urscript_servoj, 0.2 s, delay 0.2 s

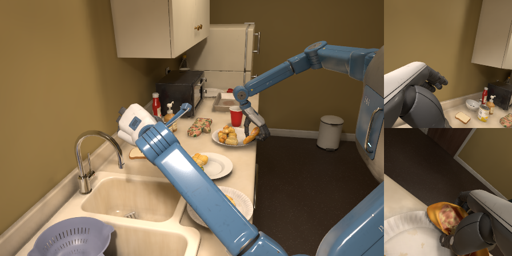R joints 84 76 -112 90 -87 85 11, 535 -665 23, 24 1 -97, -97 -4 -24, 38, tips 22 58 176, 33 114 149, 7 120 157, -19 111 150, -45 97 129. L joints 42 28 -20 96 81 -54 16, 833 76 390, 3 -84 -55, -87 24 -42, 136, tips 21 15 175, 30 -148 177, 6 -149 178, -18 -150 173, -40 -147 146. Torso joints 539. Camera 506 887 759, 21 -89 -40, -97 -22 -3
servoj([1.4711, 1.3302, -1.9538, 1.5693, -1.5154, 1.4848, 0.1835]) # right
rq_move(185) # right
set_thumb([0.022, 0.058, 0.176]) # right
set_index([0.033, 0.114, 0.149]) # right
set_middle([0.007, 0.120, 0.157]) # right
set_ring([-0.019, 0.111, 0.150]) # right
set_little([-0.045, 0.097, 0.129]) # right
servoj([0.7348, 0.4828, -0.3533, 1.6717, 1.4096, -0.9342, 0.2837]) # left
rq_move(0) # left
set_thumb([0.021, 0.015, 0.175]) # left
set_index([0.030, -0.148, 0.177]) # left
set_middle([0.006, -0.149, 0.178]) # left
set_ring([-0.018, -0.150, 0.173]) # left
set_little([-0.040, -0.147, 0.146]) # left
set_torso([0.539])

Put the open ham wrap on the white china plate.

servoj([1.4792, 1.3204, -1.9442, 1.5577, -1.5108, 1.5016, 0.1818]) # right
rq_move(189) # right
set_thumb([0.022, 0.061, 0.175]) # right
set_middle([0.007, 0.119, 0.158]) # right
